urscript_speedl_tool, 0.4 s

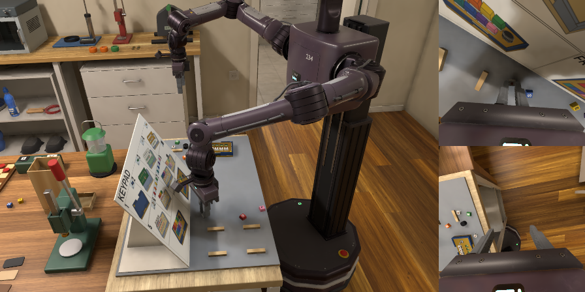R -186 612 1394, 0 100 0, 3 0 100, 77. L -68 767 777, 0 100 0, -49 0 87, 13. Base. Camera 800, -2 56 83, 100 3 0

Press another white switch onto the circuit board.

speedl(in_tool([0.000, 0.000, 0.000, 0.00, 0.00, 0.00]), a=5) # right
rq_move(76) # right
speedl(in_tool([0.000, 0.000, 0.000, 0.00, 0.00, 0.00]), a=5) # left
rq_move(255) # left
set_base([0.000, 0.000, 0.000])
